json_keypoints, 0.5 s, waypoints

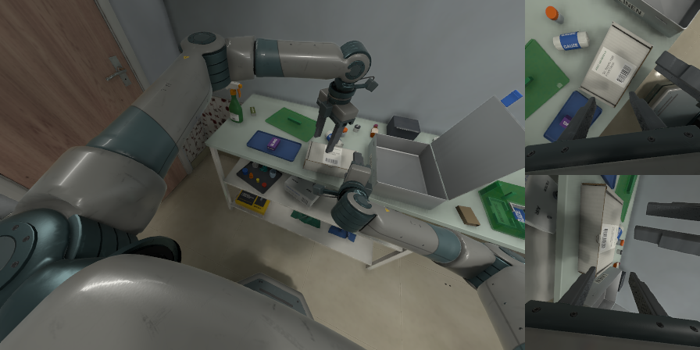R 614 -90 817, 94 -4 -35, 35 5 94, 70. L 658 28 851, 8 0 -100, -73 -68 -6, 70. Base. Camera 125 30 1268, 57 25 -78, 41 -91 0
{"right": {"points": [501.1, -85.6, 859.0, 598.0, -92.4, 775.3, 629.3, -88.2, 859.7]}, "left": {"points": [648.8, 27.7, 970.3, 625.2, -3.0, 848.1, 690.8, 58.6, 853.2]}, "base": [0.0, 0.0, 0.000]}

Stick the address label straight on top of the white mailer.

{"right": {"points": [503.5, -107.5, 878.8, 600.5, -115.0, 795.4, 631.6, -110.8, 879.8]}, "left": {"points": [645.5, 52.0, 993.1, 621.2, 22.0, 870.9, 686.9, 83.4, 875.9]}}
